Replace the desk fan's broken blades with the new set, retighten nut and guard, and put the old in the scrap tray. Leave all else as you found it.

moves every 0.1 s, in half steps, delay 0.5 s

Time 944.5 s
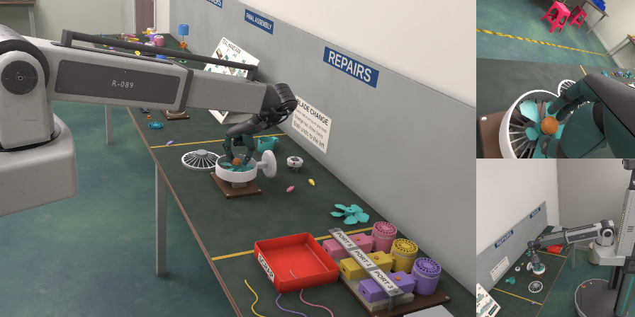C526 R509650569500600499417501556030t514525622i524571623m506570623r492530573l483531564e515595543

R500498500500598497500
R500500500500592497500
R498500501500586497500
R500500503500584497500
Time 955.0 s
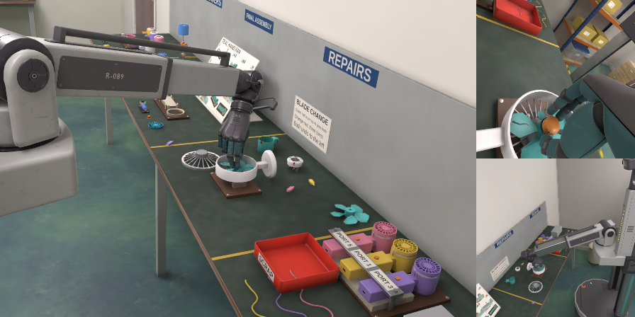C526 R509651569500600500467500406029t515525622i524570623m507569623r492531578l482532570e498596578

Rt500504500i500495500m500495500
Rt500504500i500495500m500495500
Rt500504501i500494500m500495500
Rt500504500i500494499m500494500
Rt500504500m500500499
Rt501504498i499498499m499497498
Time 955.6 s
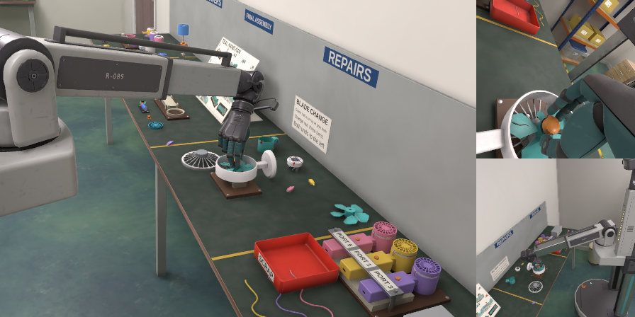C526 R509651569500600499467499406027t515526622i524568623m507568623r492531578l482532570e499596578

Rt501509496i499497499m499495497r500499497l501500497
Rt501509497i499496499m499493498r500499496l502499496
Rm500494498r500499496
R502498499500494500500i499495499r500499496l502499496
R502496499500480500500r500499496l501499496
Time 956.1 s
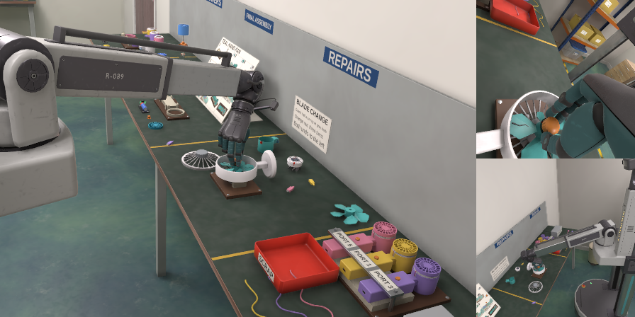C526 R508651569500600499467499406019t515530622i524563623m507564624r492531578l482532570e499596578

R502496499501456502500r500499496l501499496
R502496499501424502500t500510497i499495499r500499496l501499496
R500496500500402500500t500511496i499494499m500494498r500499496l501500497
R500496500502394499500t500512496m500493498r500499496
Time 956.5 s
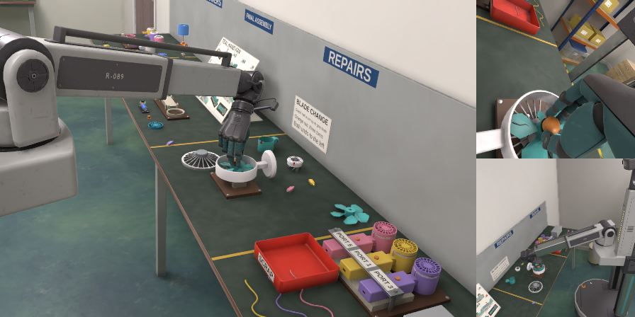C526 R509651569500600499467499406017t515531621i524563623m506563623r492530575l483531566e499596578

R502496499502390499500r500499496l500500498
R502496499500390500500m500493497r500500496l500501498
R500496500500392500500
R500498500502392499500
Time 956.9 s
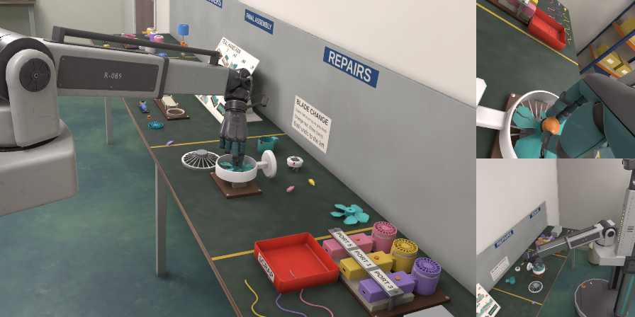C526 R509651569499600500509500400017t515531622i524563623m506563623r492529570l484530561e491596577

R500496497503392500500r500500497
R500496497503392500500
R502496499503394500500
R500496497503404500500
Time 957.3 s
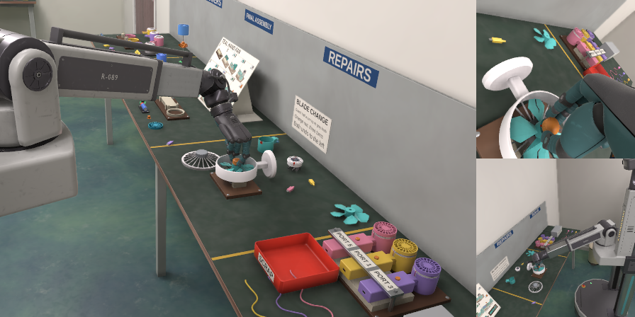C526 R509651569499600499579500438017t515531622i524562623m507563623r492528567l483530558e474595565

R500498497503412500500
R503498497503416500500
R503498497503416500500
R503498497501414502500
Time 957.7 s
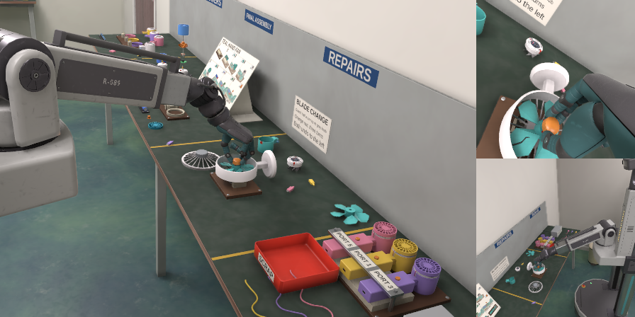C526 R508651569499600498599501515017t515531622i524563623m507564623r492528565l483531557e468594545

R504500499503408503500
R504500499503400503500
R504500499503394503500
R503500500501394504500
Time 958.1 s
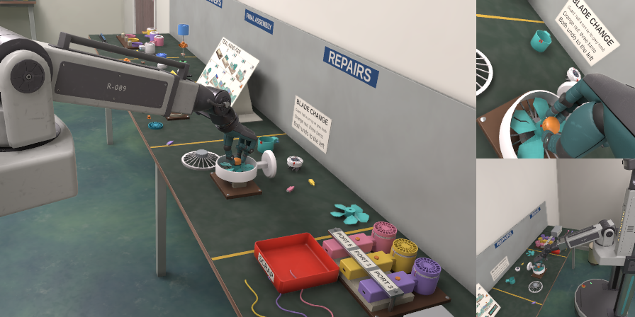C526 R508651569500600498568501573017t515532621i524563623m507564623r492528565l483531557e474593531

R504500502501392504500
R503500500501392504500
R503500500498390504500
R503498500498390504500
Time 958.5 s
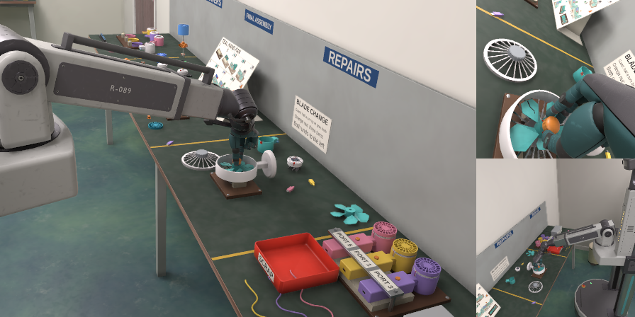C526 R508651569501600499503501600017t515532621i524563623m507564623r492528565l483531557e489594526

R503498500498392504500
R501498502498392501500
R501496502498390501500
R501496502497402503500
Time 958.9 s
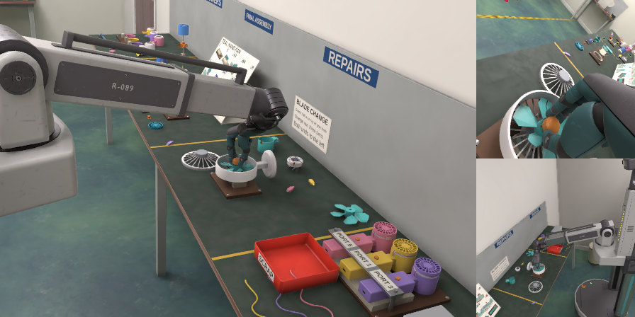C526 R508651568501600500430501571017t514532621i524563623m507564623r492528565l483531557e509595535

R501496502497442503500
R501498502498480501500
R502498499
R502498499498500501500
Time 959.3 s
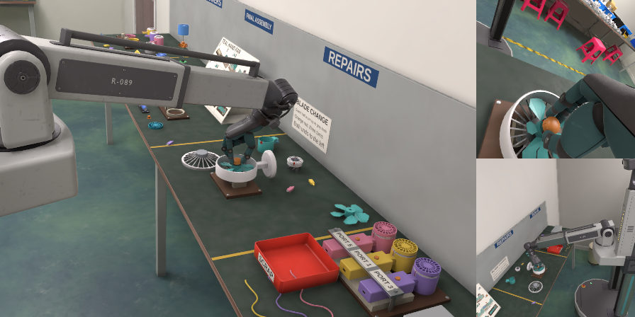C526 R509650569501600501400501497017t514532621i524563623m507564623r492528565l483531557e518595554

hold
hold
hold
hold
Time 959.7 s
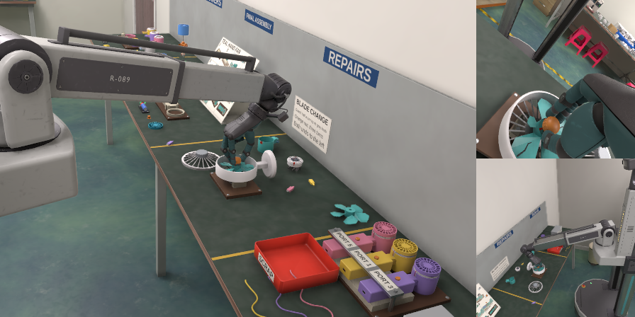C526 R509650569500600500408500462017t514532621i524563623m507564623r492528565l483531557e515595566

hold
R500500500
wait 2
R502494499t501510497r499501498
R502486499t501508498m499494498
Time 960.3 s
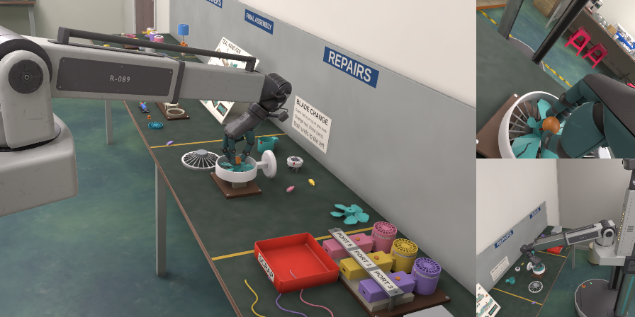C526 R509650569500600500408500462017t514532621i524563623m507564623r492528565l483531557e516595566

R500474494502500499500t501507498i499495499m499495498
R501468486505502496500t501506498i499496499
R507472462503510497500m500496499
R510482441500518500500i500497499
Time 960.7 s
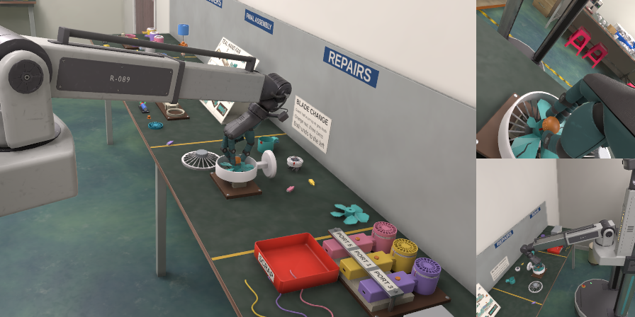C526 R508650569500600500408500462017t514532621i524563623m507564623r492528565l483531557e516595566

R511490436497526503500t501506498
R510496438497534503500r500501499l500500502
R510500444498538501500
R510500447498538501500r500501500
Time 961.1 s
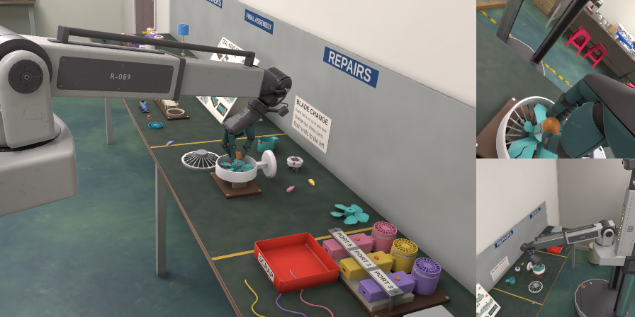C526 R508645567501600501407501462017t514531622i524562623m506563623r492529564l483531557e515591564

R508500448498538501500
R507500449500538500500m500497499l501500502
R508500451500536500500i499498500
R509502452500536500500
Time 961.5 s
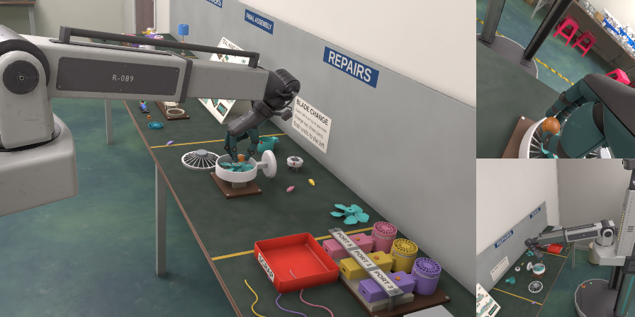C526 R510642554501600500402501481017t514530621i524562622m506563623r492529565l483531557e518588548

R508506454500538500500
R506512455500538500500
R506524461500538500500
R505536469500538500500
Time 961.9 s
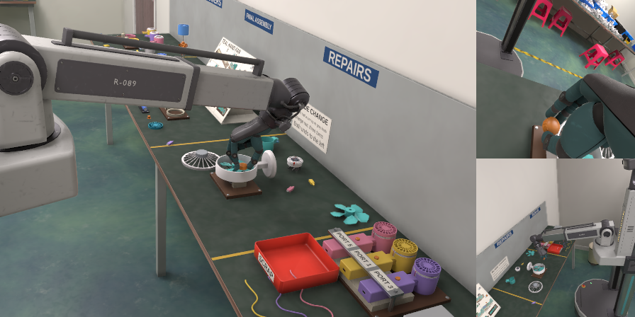C526 R512642543500600500401500510017t514530621i524562622m506563623r492530565l483531558e520588531

R504546480500538500500
R502554490500536500500
R500560497502536499500
R502562499500532497500
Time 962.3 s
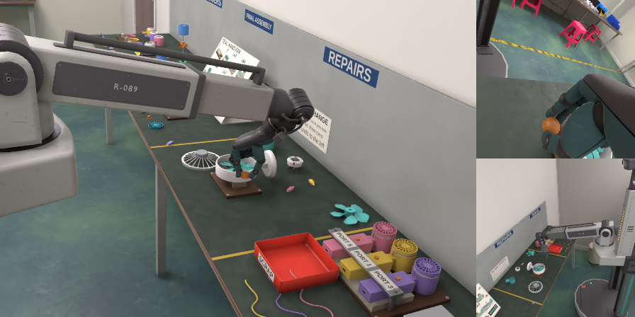C526 R513644533500600500407500538018t514530621i524563623m506564623r492530566l483531559e519589515

R502554499499520498500
R500544500
R501530502
R500520500
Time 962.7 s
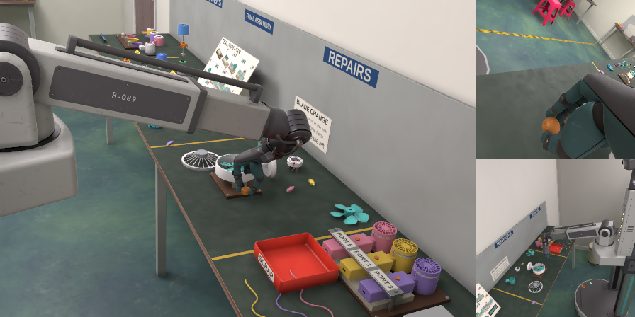C526 R514653528499600500422499562018t514530621i524563623m506564623r492530566l483531559e517597505

hold
R501502502
hold
hold
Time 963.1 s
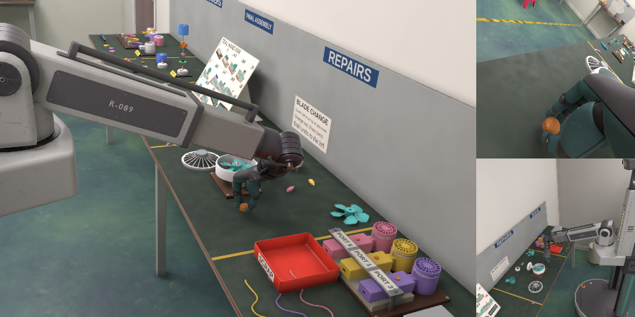C526 R514665528500600500433500574018t514530621i524563623m506564623r492530566l483531559e514607502

Rt501504499m500497499r499500500
Rt500501500i500499500m500499500r499500500
Rt500499500i500501500m500501500r500500499l500500499
Rr500500499l500500499
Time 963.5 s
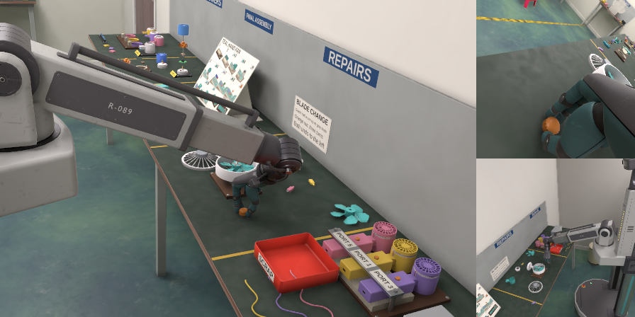C526 R514668528500600500433500574018t514530621i524563623m506564623r492530566l483531559e514609502

Rt500499500i500501500m500501500l501500500
Ri500502500m500501500l500500501
Rt500497500i500503500m500503500
Rt500494500i500508500m500507500r500500503l500500504
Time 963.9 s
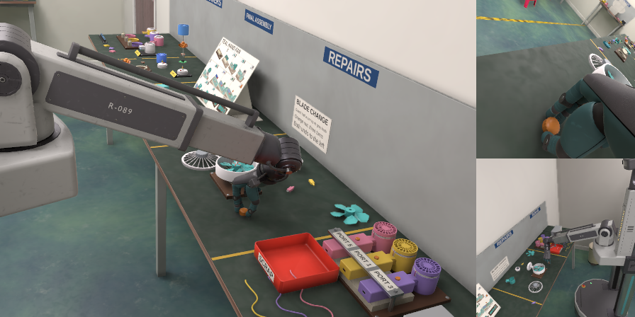C526 R514668528500600500433500574019t515530622i524563623m506564623r492530566l483531559e514609502

Rt500495500i500506500m500506500
Rt501498500r500500503l500501509
Rr500500503
Rr499501503l500502505
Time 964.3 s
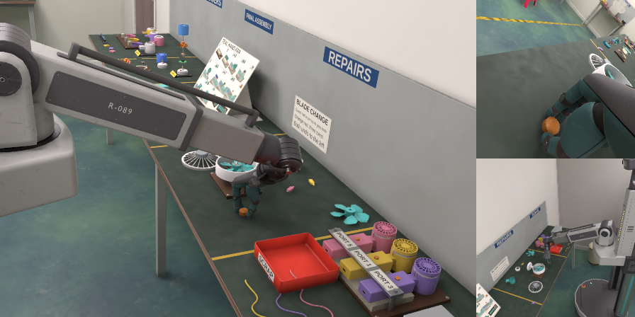C526 R514668528500600500433500574021t514528622i524565623m506565623r492530566l482531558e514609502

R502498499r499501503l501501502
R502488499r499501503l501501502
R500472500r500501503
R500454500503498497500r500501503l501501502
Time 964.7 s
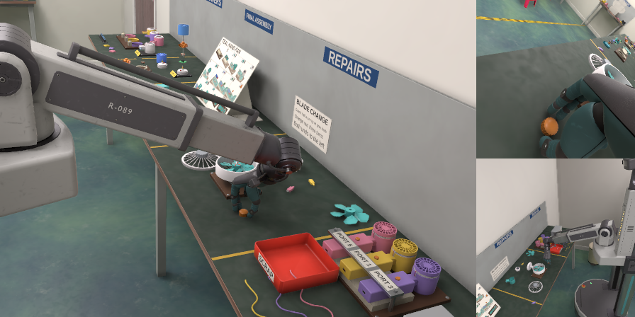C526 R514668528500600500433500574032t515524622i524571623m506572623r492530570l482531564e514609502

R500440500509496495500
R500422500513492491500r500500502
R500412506515488487500l501500501
R495420528518486484500r500500501
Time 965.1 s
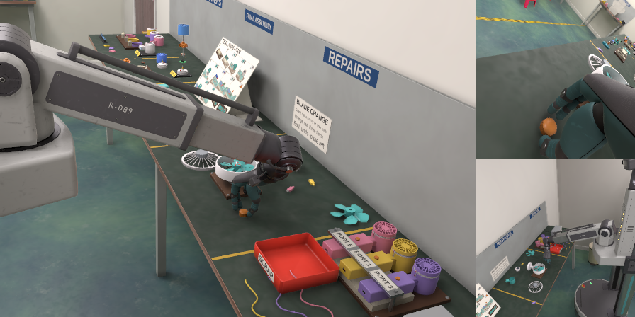C526 R514666528500600500433500574032t515524622i524571623m506572623r491531574l481532568e514608502

R490440556521484482500
R488466579521484482500l500500501
R486488591523484483500
R486500594523486483500
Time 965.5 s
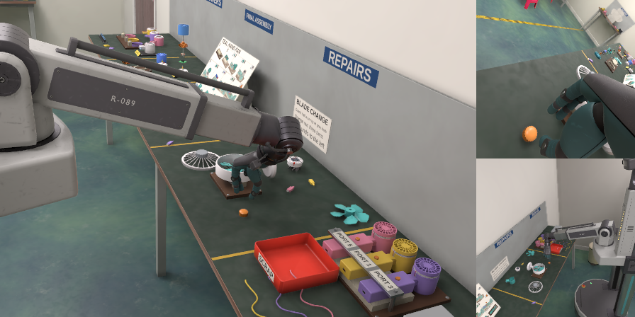C526 R514651529506600507429499571032t515524622i524571623m506572623r492532577l482533569e512597500

R486502594521486485500
R488502584518488487500
R490504572515492490500
R493508551509496495500
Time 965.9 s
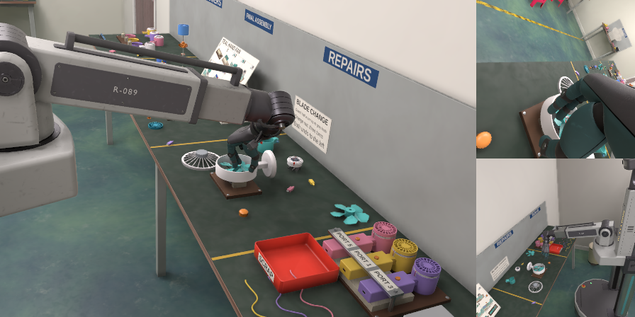C526 R512640542517596523421499562032t515524622i524571623m506572623r492532578l482532570e506586505

R496512532503498497500
hold
R501504504
hold
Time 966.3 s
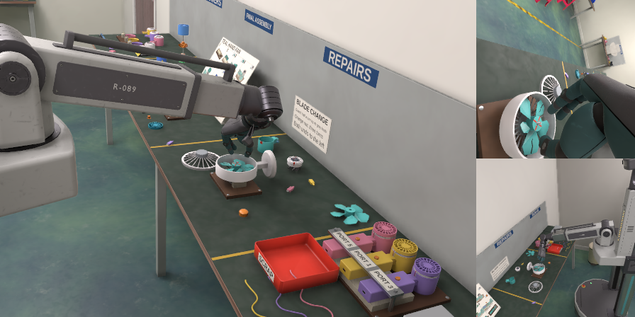C526 R509640562524589538416500554032t515524622i524571623m506572623r492532578l481532570e502588517

R502500499
hold
Rt500496501i500505500m500496498
Rt499486503i497516500m499486493
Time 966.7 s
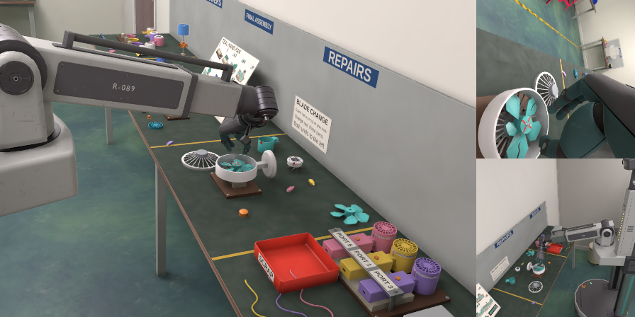C526 R508641568525588540415500553032t515524622i524571623m506572623r492532578l481532570e501590523

Rt500475502i496526498m499476481
Rt500471499i495527495m500473472
Rt500478497i494518495m500480473
Rt500488498i496509497m500490486
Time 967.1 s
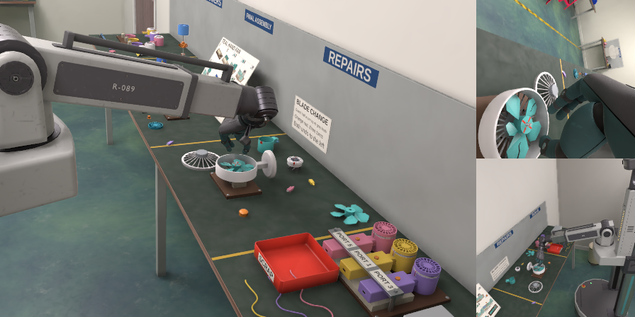C526 R508641568525588540415500553032t515524622i524571623m506572623r492532578l481532570e501590523

Ri497503499m501495492
Rm501497495
R501502502t500502500i499499501
R501510502t500506500i499495502
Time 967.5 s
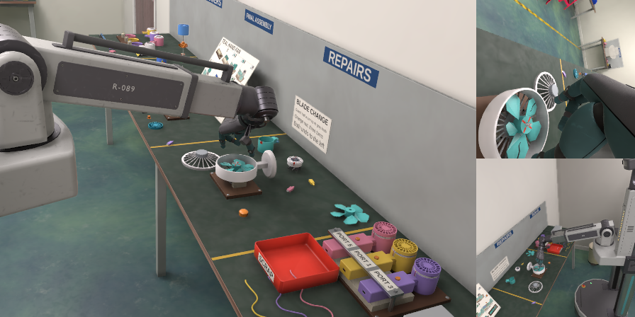C526 R508641568525588540415500553059t515498624i520598621m505544601r492532578l481532570e501590523

R501518502t500509500i499492503
R503522500t500510500i500491503
R503522500t500510499i500490502
R501520502t500511500i500490502
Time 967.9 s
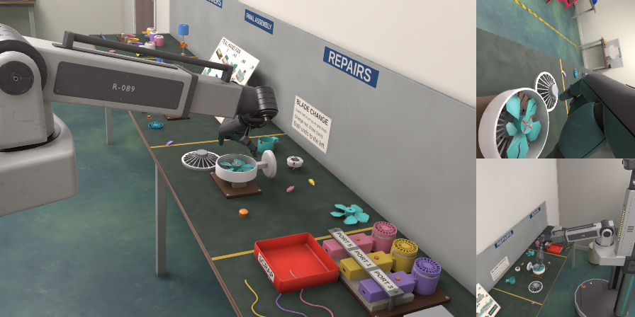C526 R508641568525588540415500553065t515490622i516603619m506537588r492532578l481532570e501590523

R501518502t500511500i500490502
R501518502t500509500i500492501
R503518500t500507500i500491500
R503516500t500505500i500490500
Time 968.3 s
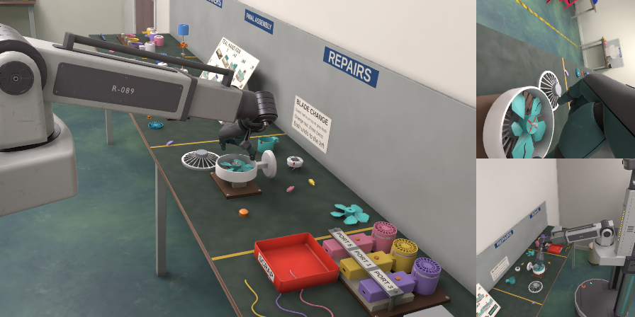C526 R508645568525588541415500553050t515500622i515595621m507536587r492532578l481532570e501593523

R502514499t500505500i500496500
R500514500t500505500i500496500
R500512500t500506500i500497500
R503508500t500499500i500494500m500500499r500499499l501500499
